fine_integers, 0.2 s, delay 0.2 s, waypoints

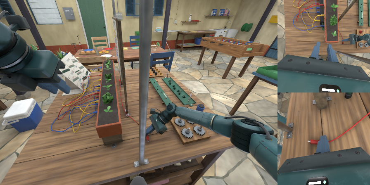R 497 -43 17, -21 68 -70, 96 29 0, 0. L 371 220 412, 50 0 -87, 0 -100 0, 25. Base. Head 0 35. Camera 117 0 579, 82 0 -58, 0 -100 0
49685,-4304,1729,-14427,-19578,-6122,0,37052,22045,41173,-30329,-25,-8133,2526,0,0,0,-18,6177

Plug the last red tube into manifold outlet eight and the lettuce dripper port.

49461,-4628,1655,-14253,-19690,-5967,2,37095,22078,41132,-30334,-54,-8092,2526,11,-6,2,-27,6174
